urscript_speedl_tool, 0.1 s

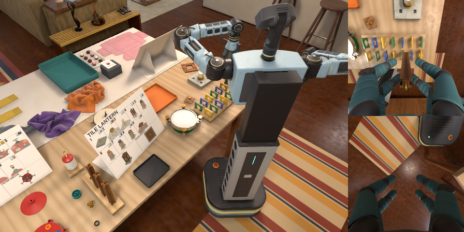R 810 1048 1303, 0 100 1, -100 0 -4, 40, tips 19 -28 131, 19 28 131, -19 28 131, -19 -28 131. L 336 860 1295, 0 100 0, 72 0 70, 36, tips 19 26 131, 19 -26 131, -19 -16 130, -19 15 130. Base. Camera 1157, -1 72 69, 100 1 0

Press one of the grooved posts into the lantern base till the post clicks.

speedl(in_tool([0.000, 0.000, 0.000, 0.00, 0.00, 0.00]), a=5) # right
rq_move(163) # right
set_thumb([0.000, 0.000, 0.000]) # right
set_index([0.000, 0.000, 0.000]) # right
set_middle([0.000, 0.000, 0.000]) # right
set_ring([0.000, 0.000, 0.000]) # right
speedl(in_tool([-0.001, 0.003, 0.000, 0.00, 0.00, 0.00]), a=5) # left
rq_move(173) # left
set_thumb([0.000, 0.000, 0.000]) # left
set_index([0.000, 0.000, 0.000]) # left
set_middle([0.000, 0.000, 0.000]) # left
set_ring([0.000, 0.000, 0.000]) # left
set_base([0.000, 0.000, 0.00])
